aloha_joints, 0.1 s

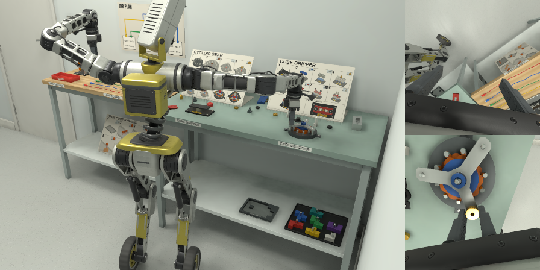R joints 77 110 -87 89 -85 80 62, 228 -631 68, 0 0 -100, -99 -11 0, 24. L joints 22 121 -1 107 -55 102 -52, 285 426 317, 0 0 -100, 91 41 0, 110. Torso joints 400. Base. Camera -1472 -601 778, 88 22 -43, 24 -97 0
[0.388, 2.120, -0.020, 1.863, -0.955, 1.780, -0.901, 1.00, 1.339, 1.915, -1.522, 1.550, -1.491, 1.402, 1.087, 0.21, 0.400, 0.000, 0.000, 0.000]

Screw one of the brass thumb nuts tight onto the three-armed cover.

[0.385, 2.121, -0.017, 1.861, -0.953, 1.780, -0.901, 1.00, 1.330, 1.915, -1.517, 1.550, -1.489, 1.400, 1.607, 0.00, 0.399, 0.000, 0.000, 0.000]
